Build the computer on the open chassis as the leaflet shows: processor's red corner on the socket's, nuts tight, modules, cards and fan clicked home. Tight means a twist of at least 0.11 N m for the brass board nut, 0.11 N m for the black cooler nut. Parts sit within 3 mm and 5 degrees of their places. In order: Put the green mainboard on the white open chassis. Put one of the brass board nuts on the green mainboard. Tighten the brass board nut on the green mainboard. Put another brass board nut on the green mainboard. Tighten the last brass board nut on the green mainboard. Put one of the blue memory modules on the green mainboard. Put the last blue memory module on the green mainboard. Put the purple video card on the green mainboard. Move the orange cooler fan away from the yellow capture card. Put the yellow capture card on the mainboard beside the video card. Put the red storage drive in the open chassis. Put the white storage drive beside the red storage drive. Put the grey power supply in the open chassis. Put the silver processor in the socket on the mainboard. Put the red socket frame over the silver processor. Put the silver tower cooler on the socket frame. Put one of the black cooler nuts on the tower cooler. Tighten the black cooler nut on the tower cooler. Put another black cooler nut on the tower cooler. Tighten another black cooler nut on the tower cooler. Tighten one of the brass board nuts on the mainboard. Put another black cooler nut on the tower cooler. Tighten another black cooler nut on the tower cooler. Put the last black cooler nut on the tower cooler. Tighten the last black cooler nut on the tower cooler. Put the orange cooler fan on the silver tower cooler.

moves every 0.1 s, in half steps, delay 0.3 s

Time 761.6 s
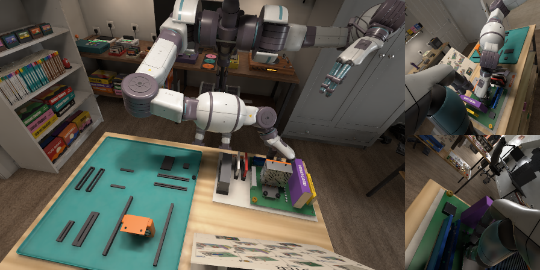C542 R590661370493597477592497460000t522548653i523578654m509556579e456589387 L632579410500600500574500567119t521512652i534373655m509371655e702564519

Rt502508497i501493498
Rt500499500i500500501
Ri500501500
Rt500499500
Ri500501499
Rt501499500i500501500
Rt500494500i499505500m500500501
Rt500487500i499507500m500499507
Rt500484500m500500507
Rt500485500i500502500m500500507
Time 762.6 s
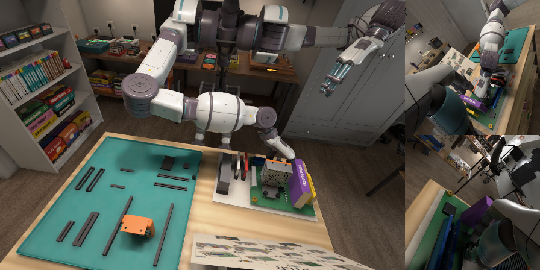C542 R590661370493597477592497460003t522545653i523581654m509556579e456589387 L632579411500600500574500567119t521512652i534373655m509371655e702564519

Rt500490500i500499500m500500507
Rt500499500i500498500m500500503
Rt500504500i500497500m500500503
Rt500506500m499500502
Ri500498500
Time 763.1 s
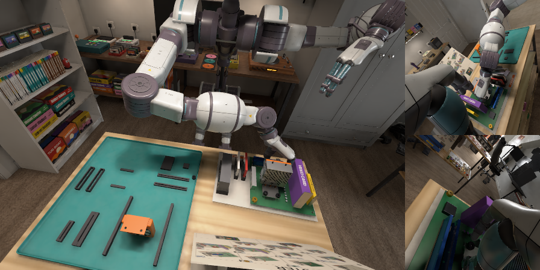C542 R590661370493597477592497460023t521527653i522586654m509555589e456589387 L632579410500600500574500567119t521512652i534373655m509371655e702564519

Rt500503500m500500502
Rm500500502
Rt500502501
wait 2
R500502500500496500500t499501500
R502504499500490503500
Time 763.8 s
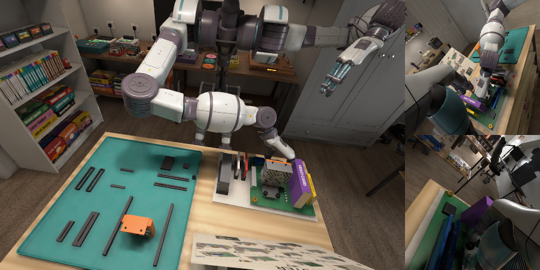C542 R590661370493597477592497460016t522533653i523584654m508555593e456589387 L632579411500600500574500567119t521512652i534373655m509371655e702564519

R502502499501482502500
R500500497502470499500
R497500497503464497500t499500499
R496498495503464497500
R496500495502464496500t500499500e491452495
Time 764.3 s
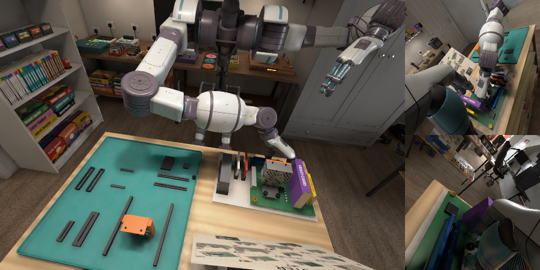C542 R590661371493597477594499467015t522534654i523584654m508555593e456587386 L632579411500600500574500567119t521512652i534373655m509371655e702564519

R497500497501464494500
R497502500500464497500
R496504498500464497500
R499504496500472497500t501499500
hold
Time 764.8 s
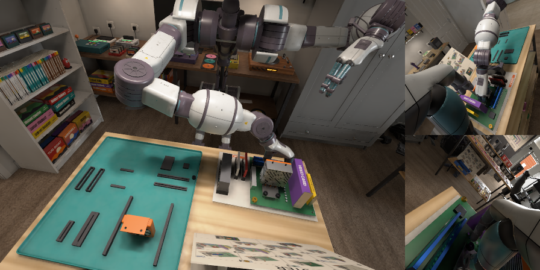C542 R590661370503597476600497499016t521533653i523584654m508555593e453576385 L632579410500600500574500567119t521512652i534373655m509371655e702564519

Re502494499
hold
Ri500501500
Rt500503500i500498500
Rt500505500i500496500
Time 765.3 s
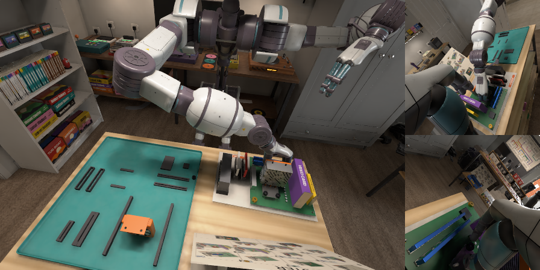C542 R590661370508597477598496518016t521533653i523584654m508555593e454568384 L632579411500600500574500567119t521512652i534373655m509371655e702564519

Ri500496500
Rt501505500i501496500
Rt501505500i500496500
Rt501505500
Rt501505500i500501500
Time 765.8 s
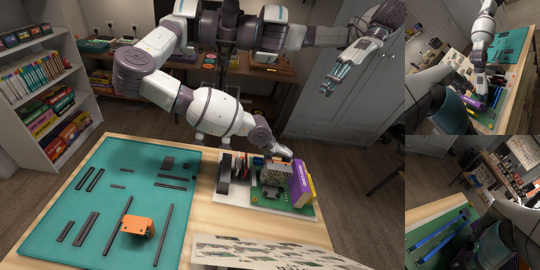C542 R589661370508597477598496518011t520536653i523581655m508555593e454568384 L632579411500600500574500567119t521512652i534373655m509371655e702564519

Rt501505500
Rt501506500
Rt501506500
Rt501506499
Rt501506499
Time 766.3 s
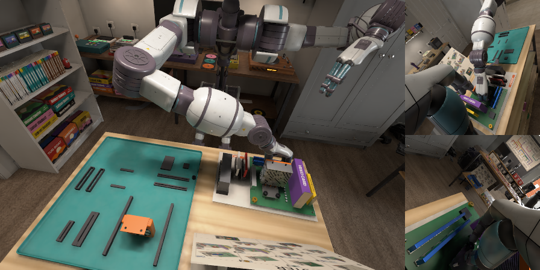C542 R590661370508597477598496518005t520542654i523580655m508555593e454568384 L632579411500600500574500567119t521512652i534373655m509371655e702564519

Rt501506499
Rt502504499i500496499
Rt502510496i501490497m500499496
Rt503517494i502483495
Rt503518493i503483495
R500502500499500498500m500500496
R500504500499504498500i502485496m500500496
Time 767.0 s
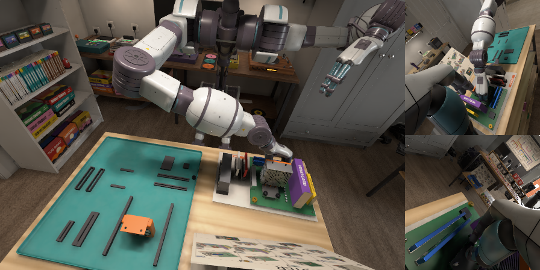C542 R589661369509597477598496518000t520547653i523579654m508555592e454568384 L632579411500600500574500567119t521512652i534373655m509371655e702564519

R501504502500512500500t503517494m500500496
R501504502500516500500m500500496e498516501
R503502500500518500500
R501502502500518500500m500500496
R501504502500518500500
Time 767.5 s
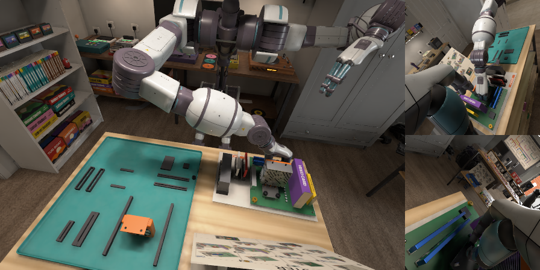C542 R589661369508597477599495514000t520548652i523578654m509554586e454569384 L632579411500600500574500567119t521512652i534373655m509371655e702564519

R503504500500518500500t504517494m500500497
R503502500500520500500m500501497
R503502500500514500500
R503504500499506498500
hold
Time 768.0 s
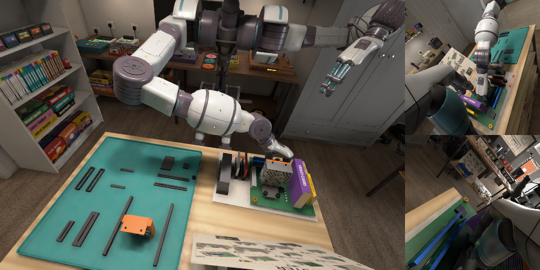C542 R590661370504597476600496498000t519548652i523578654m509554581e452576385 L632579411500600500574500567119t521512652i534373655m509371655e702564519

hold
R502502499500502500500
R501504502500508500500e503506500
R503504500500514500500e504516502
R503504500500518500500
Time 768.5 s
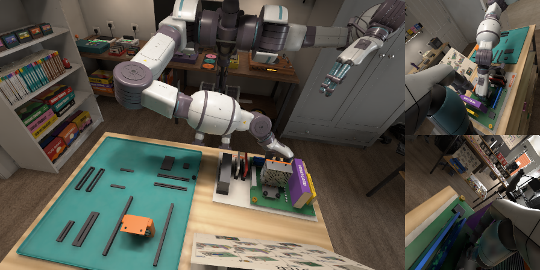C542 R590661370503597475600495492000t519548652i523578654m509555579e452580386 L632579411500600500574500567119t521512652i534373655m509371655e702564519

R503502500500518500500
R503504500500518500500
R503504500500518500500
R503502500500518500500
R503502500500518500500
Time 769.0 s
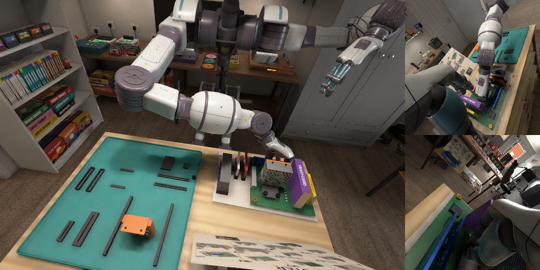C542 R590661370500597475598495480000t519548652i523578654m509555579e452584386 L632579411500600500574500567119t521512652i534373655m509371655e702564519

R503504500500512500500
Rt505517494m500501500
hold
hold
R502502499500508500500
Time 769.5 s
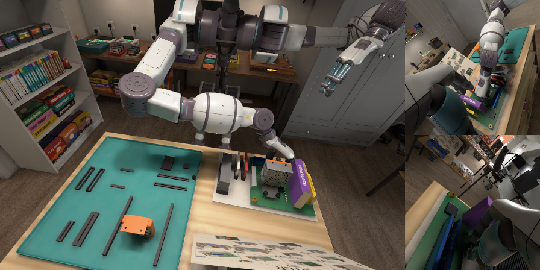C542 R590661370496597476594495466000t519548652i523578654m509555579e454589387 L632579411500600500574500567119t521512652i534373655m509371655e702564519

R503502500500514500500
R503502500500518500500
R503502500499516498500
R503502500499510498500
hold
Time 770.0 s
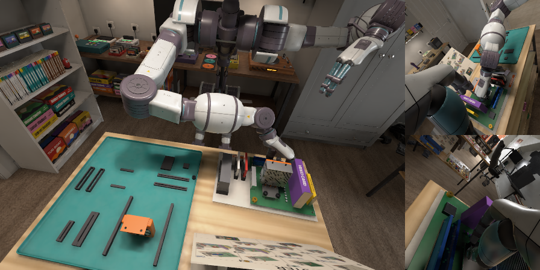C542 R590661370494597476591495458000t519548652i523578654m509556578e455592388 L632579411500600500574500567119t521512652i534373655m509371655e702564519

hold
R500500500t506517494
hold
hold
hold
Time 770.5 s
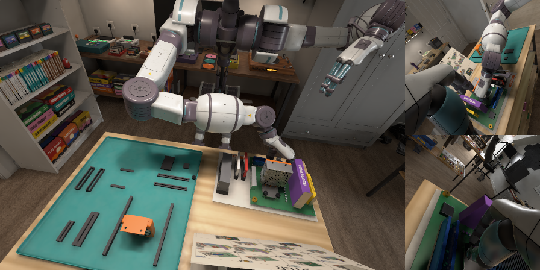C542 R590661370494597476589494454000t519548652i523578654m509556578e455594388 L632579411500600500574500567119t521512652i534373655m509371655e702564519

Rt504515495i502487496
Rt502506498i501495498
Rt500499500i500501500
hold
Rt500499500
Ri500501500
Rt501498500i500502500
Rt501492500i499507500m500500502
Rt502486500i499507500m500498508
Rt502484500i499505500m500498509
Rt502486500i500501500m500498509
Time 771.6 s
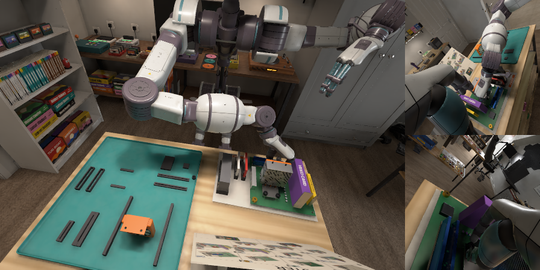C542 R590661370494597476589494454003t520545653i523581654m509556579e455594388 L632579411500600500574500567119t521512652i534373655m509371655e702564519

R500502500501496502500t502490500i500498500m500500507
R502502499501490504500i500497500m500499504
R502498499501480502500t500498501i500497500m500500503
R499496498501472502500t500501501m500501502
R497496497503468500500t499505501
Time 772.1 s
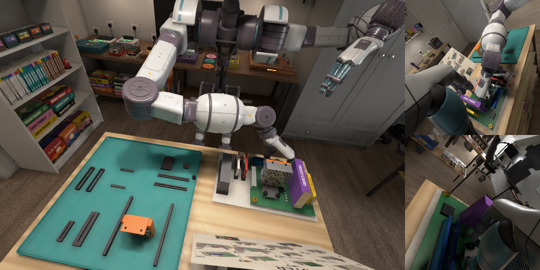C542 R590661370493597476590496457023t523527652i523585655m509554591e456592387 L632579411500600500574500567119t521512652i534373655m509371655e702564519

R497498497503468500500t499507500
R497500497503468500500e492452491
R497500497503468500500
R497500497503468500500
R499500498502468499500
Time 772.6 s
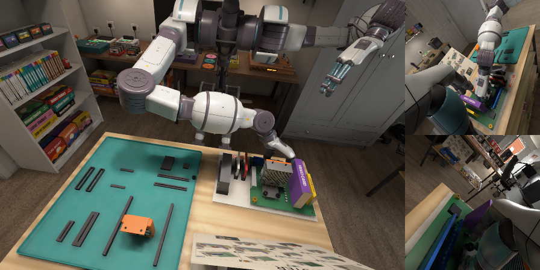C542 R590661370498597476598497481018t522531653i523584655m509554593e453585386 L632579410500600500574500567119t521512652i534373655m509371655e702564519

R497500497500468500500
R496502498500466500500
R497502497500468500500
R500504497500470500500e510480497
R500504497500478500500
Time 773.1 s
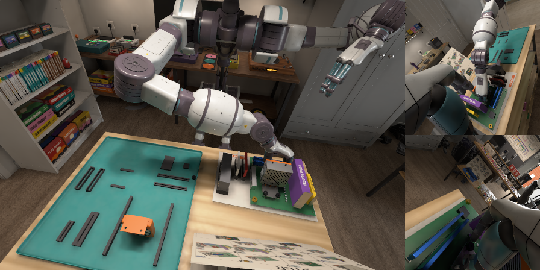C542 R590661370505597477599498512016t522533653i523584655m509554593e454573384 L632579411500600500574500567119t521512652i534373655m509371655e702564519

hold
hold
hold
Rt500501500i500498500
Rt500503500i501496500
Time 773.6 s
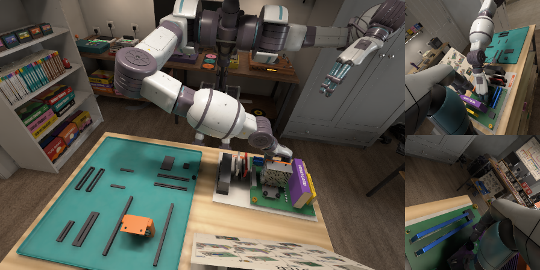C542 R590661369510597478595498530016t521533653i523584655m509554593e455568383 L632579411500600500574500567119t521512652i534373655m509371655e702564519

hold
Rt500504500i500496500
Rt500504500i500496500
Rt500504500i499501500
Rt501504500
Rt501504500
Rt501505500i500501500
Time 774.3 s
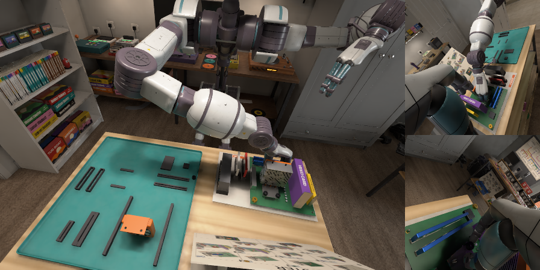C542 R590661369509597478595498530011t521536653i523580655m509554593e456568383 L632579411500600500574500567119t521512652i534373655m509371655e702564519

hold
Rt501505500
Rt501505500
Rt501505500
Rt501505500
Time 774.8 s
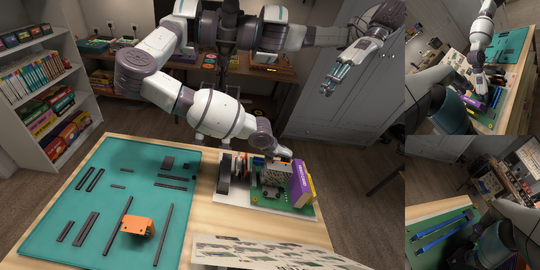C542 R590661369509597478595498530006t521541653i523581655m509555593e456568383 L632579411500600500574500567119t521512652i534373655m509371655e702564519

Rt501505500
Rt501505500
Rt501506499
Rt501506498i501495499m500500499
Rt502512495i502488497m500499496
R501504502t503519493i503482495
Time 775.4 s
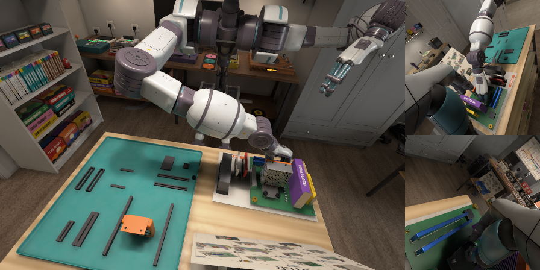C542 R590661369509597478595498530001t521546654i523581655m509555593e455568383 L632579411500600500574500567119t521512652i534373655m509371655e702564519

Rm500500496
R500504503m500500496
R500504503500502500500m500500496
R501504504500510500500m500500496
R501504504501516502500m500500496e506482498
R503504503501518502500
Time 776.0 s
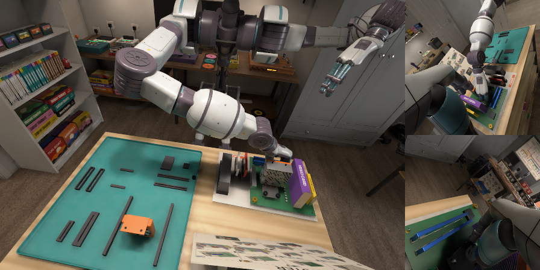C542 R590661369510597478595498530000t520548653i524578654m509554588e455568383 L632579411500600500574500567119t521512652i534373655m509371655e702564519

R503504503500518500500m500500496
R501504504500518500500e496508501
R501504504500518500500
R503504503500518500500t507518493m500501498
R501504502500516500500e494520502
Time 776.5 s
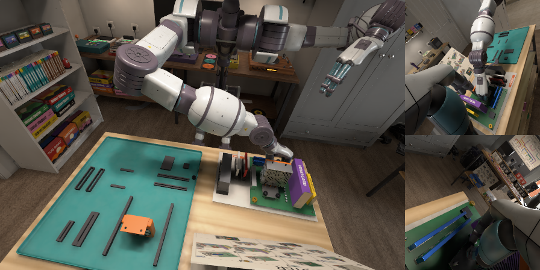C542 R590661369506597477598498518000t519548653i524578654m509554582e456566383 L632579411500600500574500567119t521512652i534373655m509371655e702564519

R501502502500510500500
hold
hold
R501504504500508500500
R501504504500516500500
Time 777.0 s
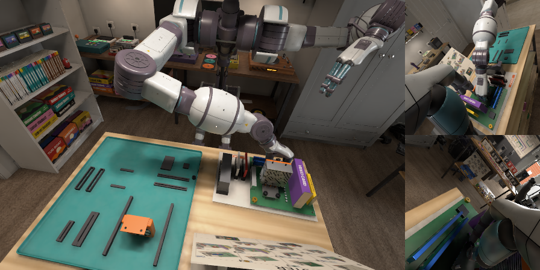C542 R590661369503597476600498504000t519548653i524578654m509555579e455570384 L632579411500600500574500567119t521512652i534373655m509371655e702564519

R501504504500518500500
R501504504500518500500t508518494
hold
hold
hold
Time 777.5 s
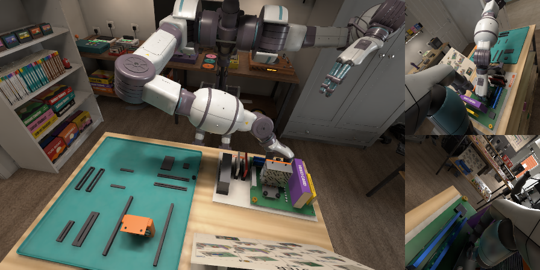C542 R590661370501597476600498495000t518548652i524578654m509555579e454574384 L632579410500600500574500567119t521512652i534373655m509371655e702564519

R501504504500508500500
R502504506500516500500t510518494i501485495
R502504506500520500500
R502504506500518500500e507520502
R501504504500512500500
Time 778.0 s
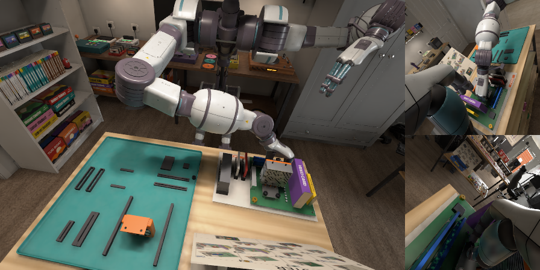C542 R590661370500597476599498489000t518548653i524578654m509555579e454577385 L632579410500600500574500567119t521512652i534373655m509371655e702564519

hold
hold
R502504506500508500500
R502504506500514500500t511518494
R502502506500516500500
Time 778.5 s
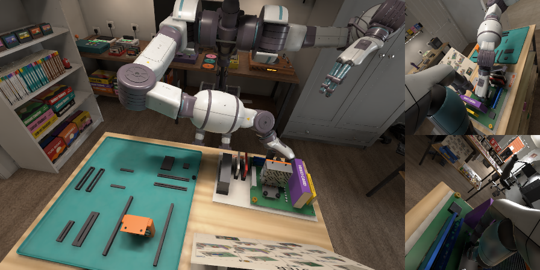C542 R590661370497597476597498477000t518548653i523578654m509555579e454581385 L632579410500600500574500567119t521512652i534373655m509371655e702564519

R504502505500516500500
R505502506502516499500
R505502509502516499500
R504502507500510500500
hold
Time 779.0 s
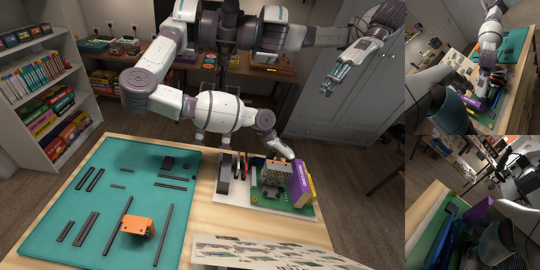C542 R590661369494597476594498467000t519549653i523578654m509555579e455584386 L632579410500600500574500567119t521512652i534373655m509371655e702564519

hold
Rt512518494i502486496
R500500500500500500500
hold
hold
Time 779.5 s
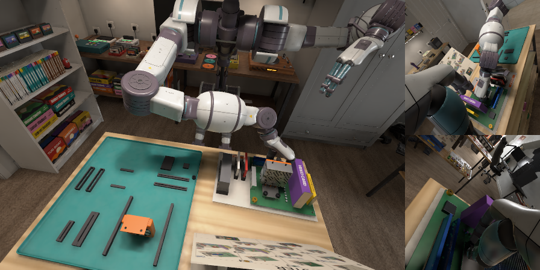C542 R590661370492597477592498461000t519549652i523578654m509555579e456587386 L632579410500600500574500567119t521512652i534373655m509371655e702564519

hold
Rt507514495i501487496
Rt503506498i501495498
Rt500499500i500501500
hold
Rt501499500
Ri500501500
Rt502498500i500502500
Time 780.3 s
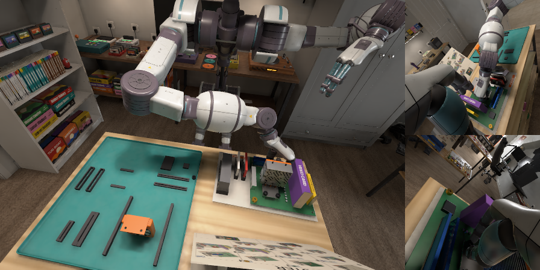C542 R589661369492597477592498461000t520548653i523580654m509555579e456586386 L632579410500600500574500567119t521512652i534373655m509371655e702564519

Rt502492500i499507500m500499503
Rt503485500i499507500m500499507
Rt503483500m500500507
Rt502484500i500501500m500500508
R503502503500496500500t501488500m500500507
R502502506501490502500i500498501m500500503
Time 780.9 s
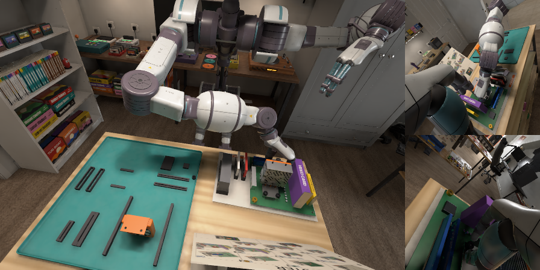C542 R590661370492597477592498461014t522536652i522587654m509554585e456586386 L632579411500600500574500567119t521512652i534373655m509371655e702564519

R501500504501480502500t500497501i500497501m500500503
R499496498502470499500t499501501i500497500
R497496497502466496500t499506501i500497500m500500502
R496498495502464496500t498507501
R496500495502464496500t499506500e492446494
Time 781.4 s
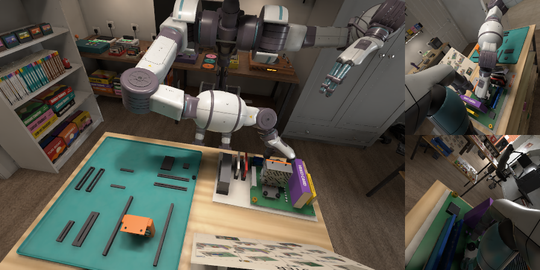C542 R590661371494597476596499471025t523525653i522586655m509554591e456584385 L632579411500600500574500567119t521512652i534373655m509371655e702564519

R496502495502464496500
R496504495500464497500t500502500
R496504495500464497500
R499504496500476497500t500501500
hold
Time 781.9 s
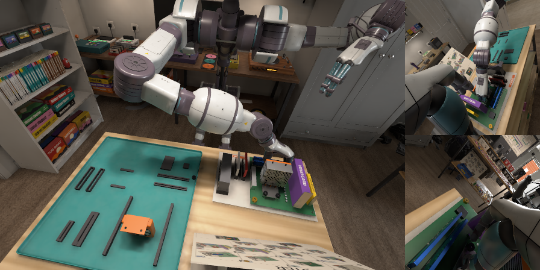C542 R590661370505597476600496504016t521533653i523584655m509554592e454572384 L632579411500600500574500567119t521512652i534373655m509371655e702564519

hold
Rt500502500i500497500
Rt500504500i501494500
Rt500505500i501493500
Rt501505500i501493500
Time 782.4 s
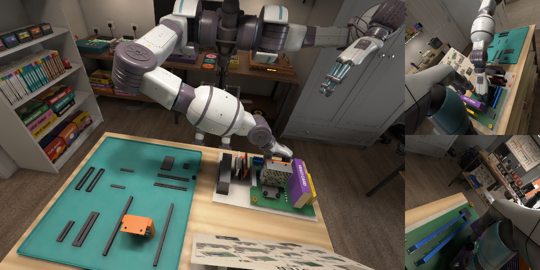C542 R590661370509597477598495518014t521534653i523583655m509554592e455564383 L632579411500600500574500567119t521512652i534373655m509371655e702564519

Rt501505500i500499500
R499504498t501505500
Rt501505500i500500499
Rt501506499
Rt501506500
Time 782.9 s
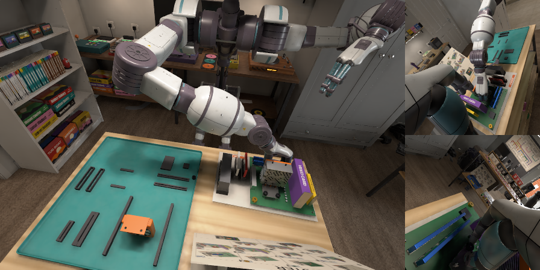C542 R590661370509597477598495518007t521538654i523578656m509554592e456564383 L632579411500600500574500567119t521512652i534373655m509371655e702564519

Rt501506500
hold
Rt501506500
Rt501506500
Rt502506498i501494499
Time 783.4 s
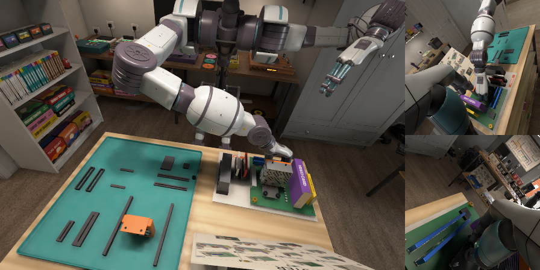C542 R590661369509597477598495518001t520545654i523579655m509554592e455564383 L632579411500600500574500567119t521512652i534373655m509371655e702564519

Rt502512495i502486496m500500497
Rt503518492i503480493m500499496
hold
Ri503481494m500500496
R500504497t503518494m500500496
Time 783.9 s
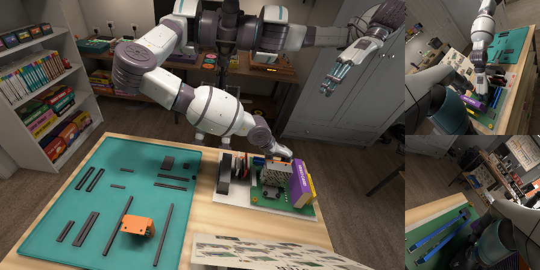C542 R589661369509597477598495518000t521547653i523578655m509554590e455565383 L632579411500600500574500567119t521512652i534373655m509371655e702564519

R500504500500506500500m500500496
R500504500500512500500m500500496
R500504500500516500500e494518502
R500504500500518500500m500500496
R500504500500520500500
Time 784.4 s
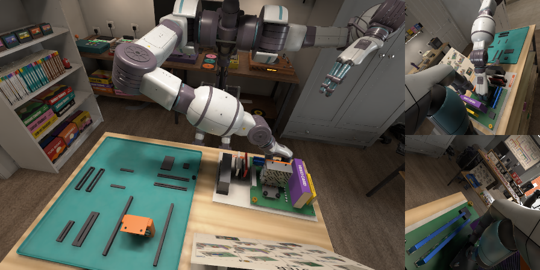C542 R590661369508597477599495515000t520548653i523577655m509554585e455565383 L632579411500600500574500567119t521512652i534373655m509371655e702564519

R502504499500520500500m500501497
R502504499500518500500
R500502497500518500500
R499502498500514500500
hold
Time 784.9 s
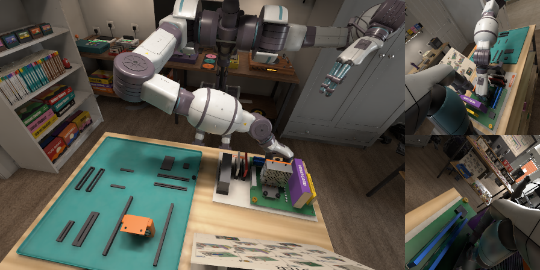C542 R590661370504597476600495499000t518547653i524577654m509555580e453572384 L632579411500600500574500567119t521512652i534373655m509371655e702564519

Rt507519494i503483495m500501499
hold
hold
R500504500500506500500
R502504499500514500500e500520503
